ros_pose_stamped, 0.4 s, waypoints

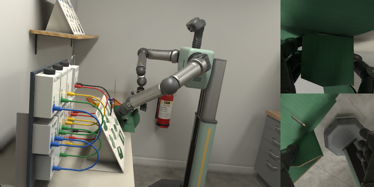R 400 -113 898, 1 0 -100, -70 -71 0, 117, tips 0 -69 144, 23 66 147, 0 66 147, -23 66 146. L 552 83 884, 15 -83 -54, 98 19 -1, 59, tips 0 41 145, 23 -43 146, 0 -36 146, -23 -36 146. Base. Camera 579 1816 1451, -9 -97 -21, -99 6 13
right_pose: {position: {x: 0.4000, y: -0.1134, z: 0.8975}, orientation: {x: -0.926, y: 0.378, z: -0.003, w: 0.000}}
right_gripper: {position: 0.1169}
right_thumb: {thumb_x: 0.0000, thumb_y: -0.0686, thumb_z: 0.1444}
right_index: {index_x: 0.0230, index_y: 0.0659, index_z: 0.1469}
right_middle: {middle_x: 0.0000, middle_y: 0.0660, middle_z: 0.1468}
right_ring: {ring_x: -0.0230, ring_y: 0.0662, ring_z: 0.1462}
left_pose: {position: {x: 0.5519, y: 0.0830, z: 0.8845}, orientation: {x: 0.555, y: 0.679, z: -0.310, w: 0.367}}
left_gripper: {position: 0.0590}
left_thumb: {thumb_x: 0.0000, thumb_y: 0.0407, thumb_z: 0.1450}
left_index: {index_x: 0.0230, index_y: -0.0426, index_z: 0.1455}
left_middle: {middle_x: 0.0000, middle_y: -0.0360, middle_z: 0.1463}
left_ring: {ring_x: -0.0230, ring_y: -0.0365, ring_z: 0.1465}
base: {forward: 0.0000, left: 0.0000, turn_left: 0.000}

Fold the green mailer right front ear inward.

right_pose: {position: {x: 0.4174, y: -0.1589, z: 0.9048}, orientation: {x: -0.924, y: 0.382, z: 0.000, w: 0.004}}
right_gripper: {position: 0.1079}
right_thumb: {thumb_x: 0.0000, thumb_y: -0.0619, thumb_z: 0.1453}
right_index: {index_x: 0.0230, index_y: 0.0609, index_z: 0.1469}
right_middle: {middle_x: 0.0000, middle_y: 0.0610, middle_z: 0.1468}
right_ring: {ring_x: -0.0230, ring_y: 0.0602, ring_z: 0.1472}
left_pose: {position: {x: 0.5499, y: 0.0878, z: 0.8724}, orientation: {x: 0.562, y: 0.679, z: -0.297, w: 0.367}}
left_gripper: {position: 0.0573}
left_thumb: {thumb_x: 0.0000, thumb_y: 0.0380, thumb_z: 0.1449}
left_index: {index_x: 0.0230, index_y: -0.0378, index_z: 0.1462}
left_middle: {middle_x: 0.0000, middle_y: -0.0357, middle_z: 0.1462}
left_ring: {ring_x: -0.0230, ring_y: -0.0368, ring_z: 0.1465}
